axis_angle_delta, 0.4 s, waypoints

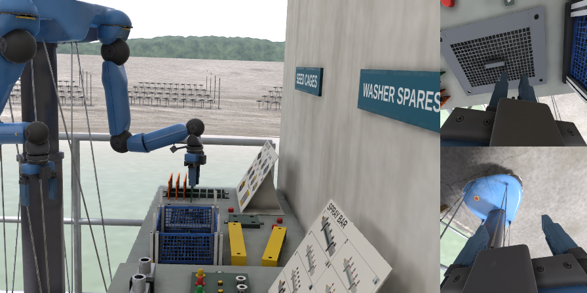R 165 -216 995, 0 0 -100, 0 -100 0, 94. L 396 339 984, 0 0 -100, 23 -97 0, 22. Base. Camera 1493 -1158 1459, -54 83 -17, 83 55 4

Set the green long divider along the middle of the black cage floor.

right position: 0.0 0.0 0.0
left position: -9.0 12.1 -0.6; rotation: 0.00 0.01 -1.00 21.6
base: 0.0 0.0 0.0
